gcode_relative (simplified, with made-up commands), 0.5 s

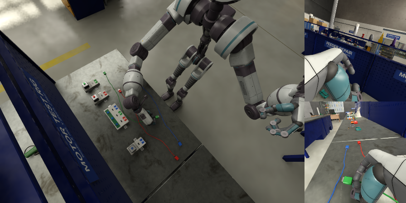R 617 192 891, -52 19 -84, 35 94 -1, 0, tips 23 45 134, 28 63 135, 8 55 83. L 422 563 1436, 70 -43 -58, -66 -70 -27, 17, tips 24 -32 133, 26 -85 135, 9 -55 93. Base. Camera 887 359 1969, -30 -25 -92, -77 64 8

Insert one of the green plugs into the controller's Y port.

T1 G91 G1 X5.6 Y-5.9 Z62.6 A-1.9 B-6.5 C0.5 S0.0
T1 M100 (thumb) 0.2 3.5 -1.8
T1 M100 (index) 0.1 -3.2 -2.7
T1 M100 (middle) 0.0 1.1 -2.6
T2 G91 G1 X0.0 Y0.0 Z0.0 A0.0 B0.0 C0.0 S17.4
